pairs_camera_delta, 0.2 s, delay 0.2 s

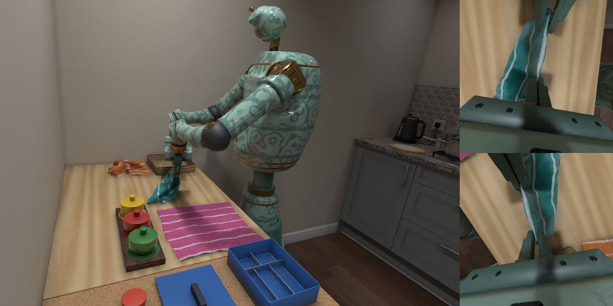R -257 46 1299, -5 100 3, -97 -5 -22, 9. L -231 84 1209, -14 84 52, 98 3 22, 2. Base. Camera 537, 10 -95 -28

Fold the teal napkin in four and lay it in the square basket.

R: position x=+18 y=+24 z=+27 grip=-4 | L: position x=+17 y=+22 z=+24 rotation rx=+0.0 ry=-0.1 rz=+0.0 grip=-2 | base forward=+0 left=+0 turn_left=+0.0
